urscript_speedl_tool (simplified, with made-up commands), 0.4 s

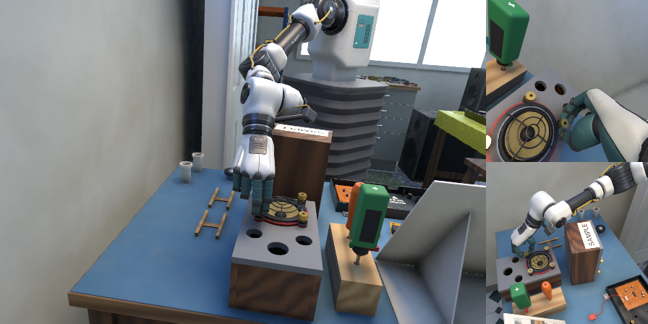R 54 316 578, 0 100 0, -4 0 -100, 12, tips 15 34 123, 23 61 125, 6 62 124, -10 40 65, -21 39 59. Base. Camera 456, 2 36 93, 100 -7 0

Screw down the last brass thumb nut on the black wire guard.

speedl(in_tool([0.004, 0.002, 0.000, 0.00, 0.01, 1.66]), a=5)
rq_move(255)
set_thumb([0.002, 0.017, -0.006])
set_index([-0.001, -0.008, -0.003])
set_middle([-0.002, -0.009, -0.002])
set_ring([0.000, 0.000, -0.006])
set_little([0.002, 0.003, -0.003])
set_base([0.000, 0.000, 0.000])
